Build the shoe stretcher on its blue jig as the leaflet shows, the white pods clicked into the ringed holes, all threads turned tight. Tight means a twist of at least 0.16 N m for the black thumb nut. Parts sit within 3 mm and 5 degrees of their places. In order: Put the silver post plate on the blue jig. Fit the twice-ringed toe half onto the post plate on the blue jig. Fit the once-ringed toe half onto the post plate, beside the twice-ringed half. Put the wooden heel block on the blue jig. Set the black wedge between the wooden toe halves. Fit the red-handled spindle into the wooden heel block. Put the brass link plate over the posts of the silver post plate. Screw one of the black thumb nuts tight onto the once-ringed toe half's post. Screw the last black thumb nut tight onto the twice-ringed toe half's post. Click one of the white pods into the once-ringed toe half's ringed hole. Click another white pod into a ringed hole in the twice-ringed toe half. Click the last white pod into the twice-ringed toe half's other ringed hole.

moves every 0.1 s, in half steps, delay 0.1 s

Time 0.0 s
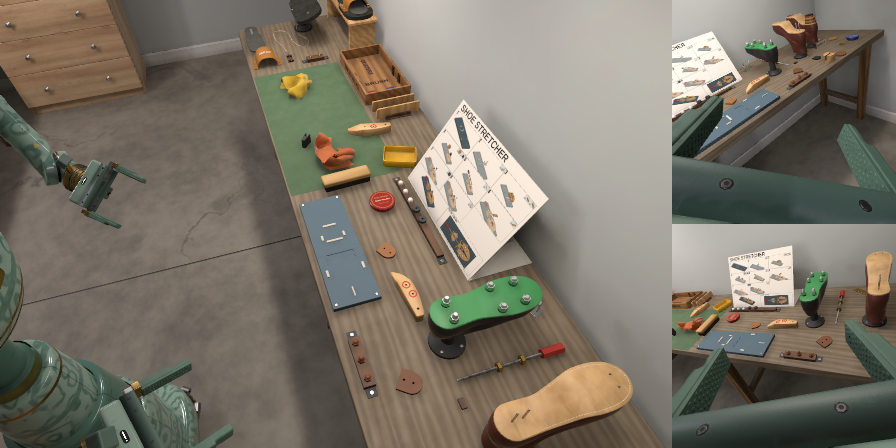C549 R444661310573526563564504423110e332657269 L368685432590519461456543421110e280615471

hold
B501499502
B504497506
B508494512
B511491519
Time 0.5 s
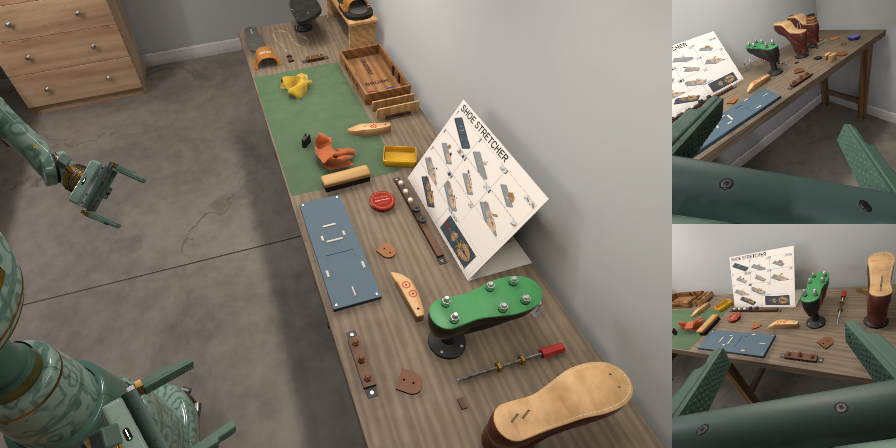C549 R445661311573526564565504424110e333657269 L368685433590519462457543421110e280615470

B515488526
B519486531
B522484536
B525481541
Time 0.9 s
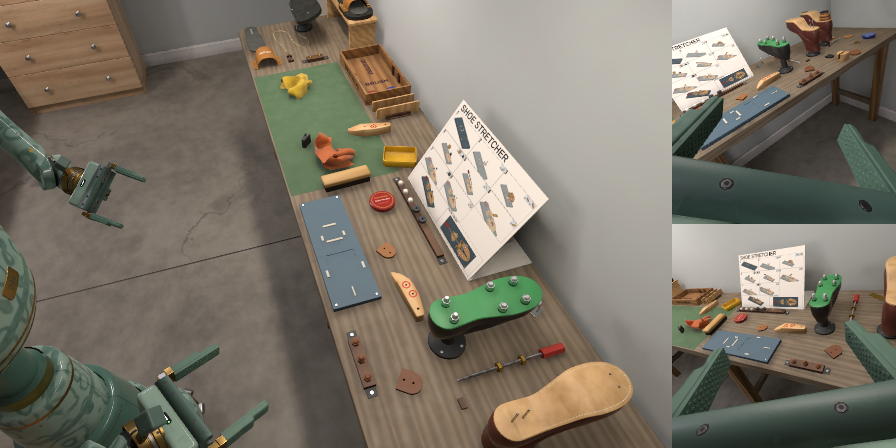C549 R456661318567526570571504430110e347657267 L369685433593519469464543417110e278615464

B528479547
B531477551
B534476554
B535475556
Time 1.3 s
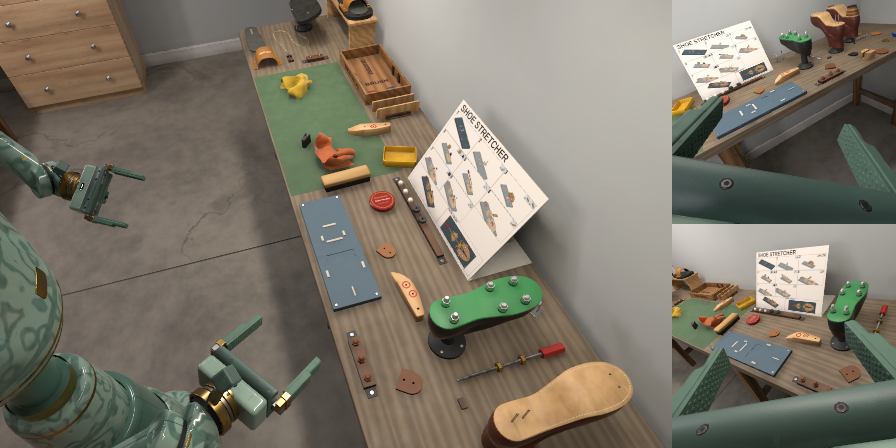C549 R473661333556526579581504441110e371657266 L370685434597519483477543413110e276615452

B537474560
B538472562
B539472563
B539472563
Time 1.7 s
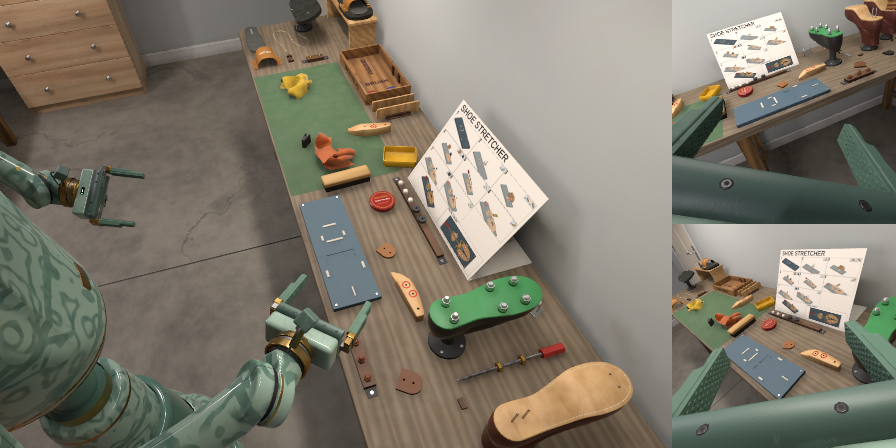C549 R492661355541526588590504457110e403657271 L372685435598519501493543410110e276615436

B540472564
B539472563
B538473562
B537474560
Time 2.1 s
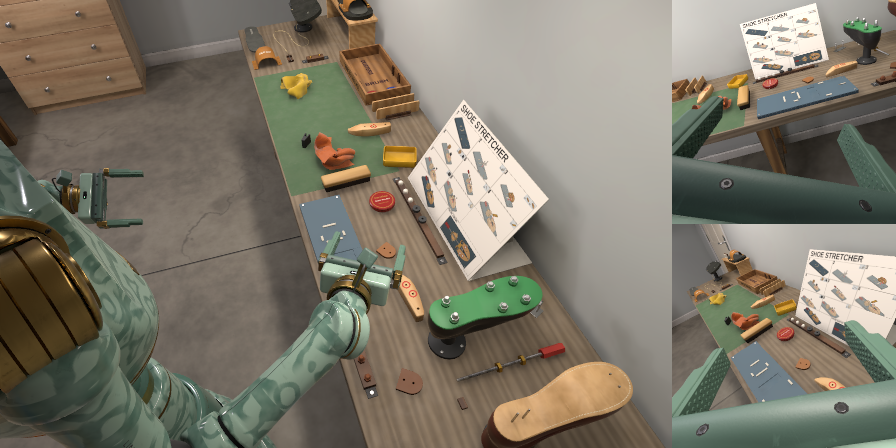C549 R506661382523526594597504475110e436657282 L373685437596519520510543410110e279615419

B536474558
B533475554
B531477551
B529479547
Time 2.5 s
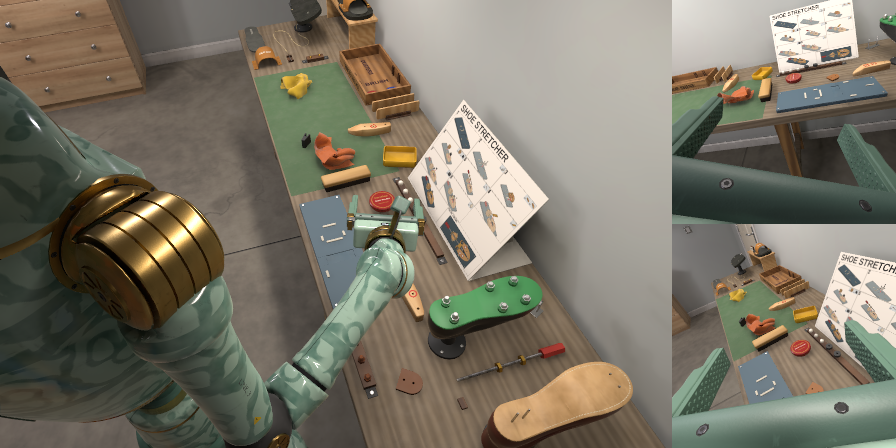C549 R515661407506526596600504492110e463657297 L374685439591519537526543414110e285615404

B526481542
B522484536
B519486531
B515488526
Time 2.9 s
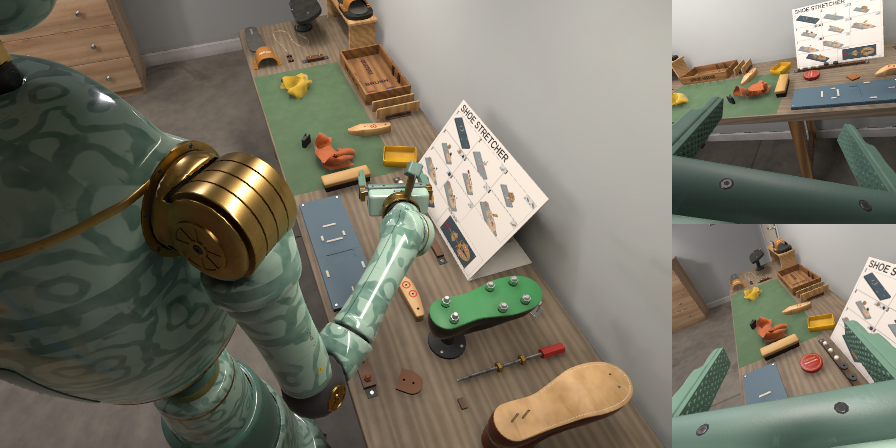C549 R518661427494526596600504505110e482657311 L375685440586519548536543417110e291615395

B512491520
B508494513
B504496507
hold
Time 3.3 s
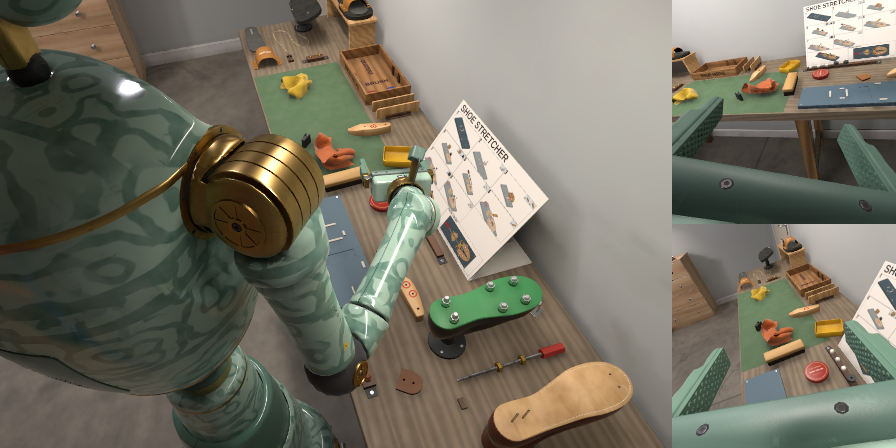C549 R519661435489526596599504510110e490657319 L375685441583519552541543419110e294615390

hold
hold
hold
hold
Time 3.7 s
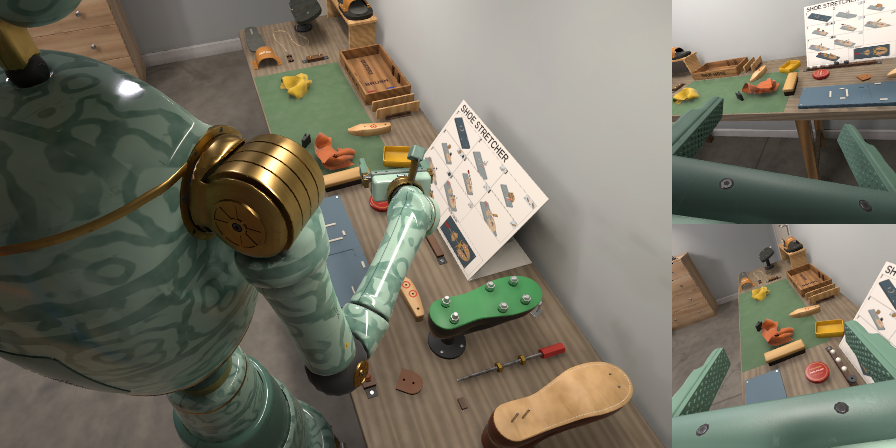C549 R519661435489526596599504510110e490657319 L375685441583519552541543420110e294615390

R509492495495498487500 L504496507509502513500
R519482488491494471500 L507492512521504527500
R534470482486488453500 L513486520533506541500
R544460477482484440500 L517482527541510553500
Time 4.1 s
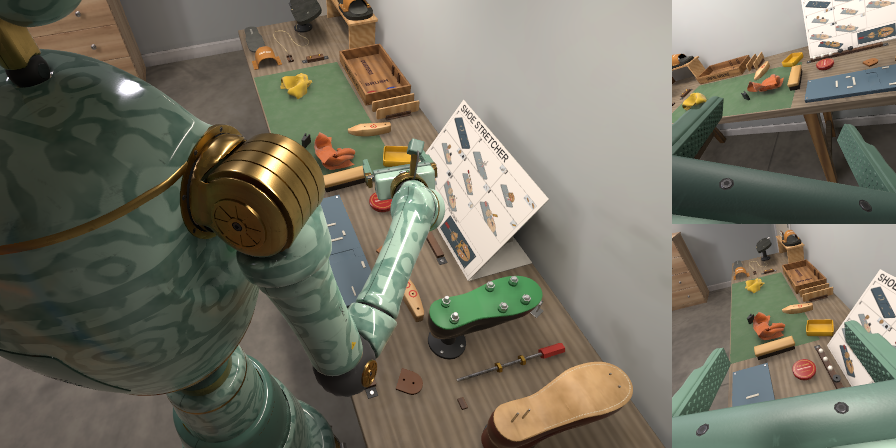C549 R521659433490532594598489514110e493656319 L376684443581525553532557424110e293614389

R550456474479480434500 L519480531543516561500
R550454474475476436485e593456492 L519480531543518561500
R551452473474474437500 L516480530543520561500
R553450472473472440479 L512480532543522563500
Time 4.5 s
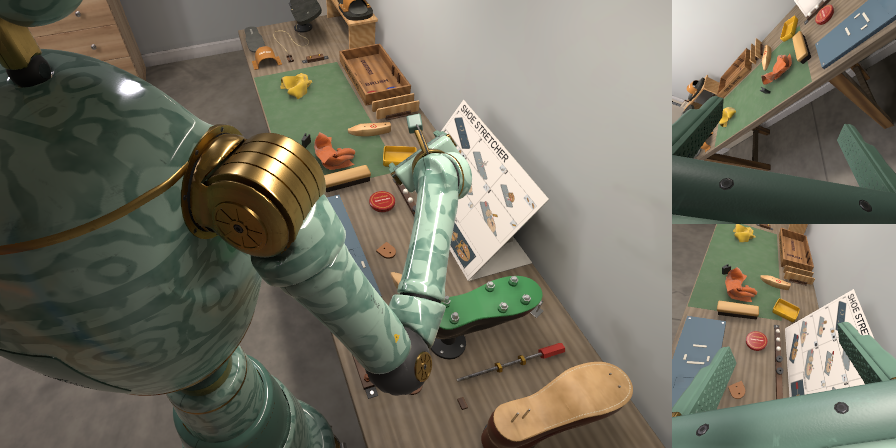C549 R532649428496551586579449534095e512648316 L380680450573542555492584447110e293616382

R554450469470470443500 L512480532542526562500e515526499
R556450468468470444481 L512480532539530561500
R557448467468468447500 L511478533537532562500
R559446466465466451480e573396505 L511478533536534560493
